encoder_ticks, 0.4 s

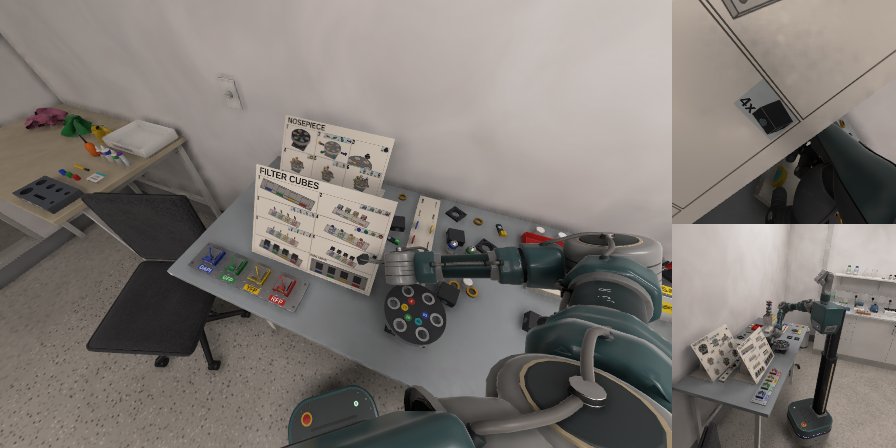R joints 52 65 -96 118 19 -86 103, 398 -314 19, -15 -21 -97, 81 -59 0, 19, tips 17 23 107, 17 71 107, 6 44 75, -10 40 66, -21 39 60. Torso joints 823. Base. Head -14 51. Camera 126 -24 679, 61 -15 -78, -24 -97 0
2644,2786,955,3391,2269,1071,3222,19,17,23,107,17,71,107,6,44,75,-10,40,66,-21,39,60,823,0,0,2048,1889,2628

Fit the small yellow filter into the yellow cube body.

2634,2781,953,3381,2261,1079,3228,20,16,22,107,17,71,107,6,44,74,-10,40,66,-21,39,60,823,0,0,2048,1889,2628
